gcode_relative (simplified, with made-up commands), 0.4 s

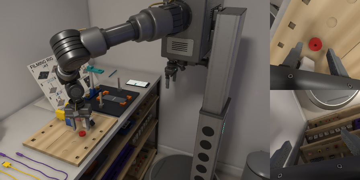R 226 -222 26, 0 0 -100, 0 100 0, 110. L 389 479 62, 0 0 -100, 88 48 0, 54. Base. Camera -258 1043 703, 46 -75 -48, -86 -51 -2

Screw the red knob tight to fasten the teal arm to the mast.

T2 G91 G1 X0.4 Y-0.3 Z-26.9
